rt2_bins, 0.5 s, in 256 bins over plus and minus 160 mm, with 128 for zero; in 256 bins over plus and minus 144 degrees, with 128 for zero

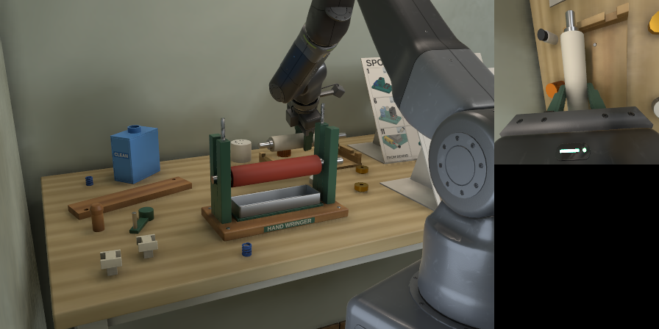R 708 -346 887, 36 -36 -86, -86 24 -45, 39. Base. Camera -160 549 1230, 74 -60 -32, -63 -78 0

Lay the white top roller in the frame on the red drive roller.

0 87 186 184 128 128 128 255 128 128 128
